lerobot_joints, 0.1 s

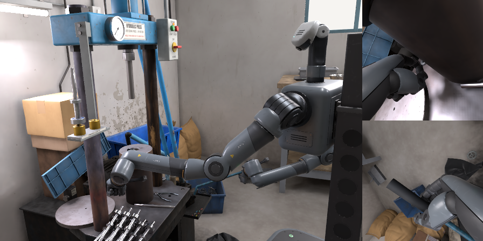R joints -4 11 -54 90 -49 -91 -90, 431 -154 513, 79 -61 0, -12 -16 -98, 17, tips 17 30 124, 25 63 125, 6 64 125, -14 64 121. L joints 30 30 24 56 44 -63 -57, 649 524 551, 16 7 -98, -91 39 -12, 0, tips 35 -77 95, 30 -110 121, 6 -40 64, -13 -38 59. Torso joints 406. Base. Camera -315 1150 1168, 66 -71 -24, -74 -67 -4
{"right_j1.pos": -3.7, "right_j2.pos": 10.9, "right_j3.pos": -54.4, "right_j4.pos": 89.6, "right_j5.pos": -49.4, "right_j6.pos": -90.9, "right_j7.pos": -89.7, "right_grip.pos": 18, "right_thumb_x.pos": 17.0, "right_thumb_y.pos": 29.9, "right_thumb_z.pos": 123.9, "right_index_x.pos": 25.0, "right_index_y.pos": 63.5, "right_index_z.pos": 124.6, "right_middle_x.pos": 5.6, "right_middle_y.pos": 63.8, "right_middle_z.pos": 124.7, "right_ring_x.pos": -14.1, "right_ring_y.pos": 64.1, "right_ring_z.pos": 121.3, "left_j1.pos": 30.3, "left_j2.pos": 29.5, "left_j3.pos": 24.3, "left_j4.pos": 56.0, "left_j5.pos": 44.3, "left_j6.pos": -63.2, "left_j7.pos": -57.4, "left_grip.pos": 0, "left_thumb_x.pos": 35.4, "left_thumb_y.pos": -77.2, "left_thumb_z.pos": 94.7, "left_index_x.pos": 29.5, "left_index_y.pos": -109.9, "left_index_z.pos": 120.6, "left_middle_x.pos": 5.6, "left_middle_y.pos": -40.3, "left_middle_z.pos": 64.5, "left_ring_x.pos": -13.0, "left_ring_y.pos": -37.5, "left_ring_z.pos": 59.2, "t1.pos": 405.9, "forward.pos": 0.0, "left.pos": 0.0, "turn_left.pos": 0.0}

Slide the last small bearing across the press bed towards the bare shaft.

{"right_j1.pos": -3.7, "right_j2.pos": 10.9, "right_j3.pos": -54.4, "right_j4.pos": 89.6, "right_j5.pos": -49.4, "right_j6.pos": -90.9, "right_j7.pos": -89.7, "right_grip.pos": 18, "right_thumb_x.pos": 17.1, "right_thumb_y.pos": 29.8, "right_thumb_z.pos": 123.9, "right_index_x.pos": 24.5, "right_index_y.pos": 63.7, "right_index_z.pos": 124.7, "right_middle_x.pos": 5.6, "right_middle_y.pos": 63.9, "right_middle_z.pos": 124.4, "right_ring_x.pos": -14.0, "right_ring_y.pos": 64.2, "right_ring_z.pos": 121.3, "left_j1.pos": 31.0, "left_j2.pos": 29.7, "left_j3.pos": 24.2, "left_j4.pos": 54.6, "left_j5.pos": 45.2, "left_j6.pos": -62.2, "left_j7.pos": -59.5, "left_grip.pos": 0, "left_thumb_x.pos": 35.5, "left_thumb_y.pos": -77.6, "left_thumb_z.pos": 94.6, "left_index_x.pos": 29.3, "left_index_y.pos": -110.0, "left_index_z.pos": 120.6, "left_middle_x.pos": 5.6, "left_middle_y.pos": -40.3, "left_middle_z.pos": 64.4, "left_ring_x.pos": -12.8, "left_ring_y.pos": -37.3, "left_ring_z.pos": 59.7, "t1.pos": 405.9, "forward.pos": 0.0, "left.pos": 0.0, "turn_left.pos": 0.0}
